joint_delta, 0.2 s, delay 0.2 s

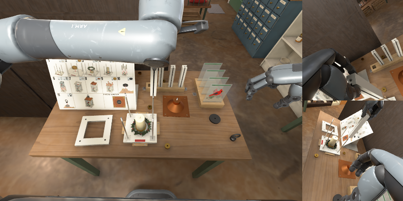R joints 78 131 -75 135 140 -56 -49, 385 -331 1167, 0 1 -100, 50 86 0, 56, tips 17 10 123, 27 83 125, 6 83 125, -13 40 67. L joints 88 48 -66 126 65 -105 104, 497 -1 1211, 0 2 -100, -98 -22 0, 8, tips 16 -29 123, 25 -62 124, 6 -45 64, -14 -43 57. Torso joints 751. Base. Head 1 53. Camera 125 1 1497, 60 1 -80, 2 -100 0

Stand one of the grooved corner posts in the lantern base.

R501500501500501499501501t500500500i500500500r500500500 L523513469506511527514492t504481494i498518493m500500500r500500500 T499
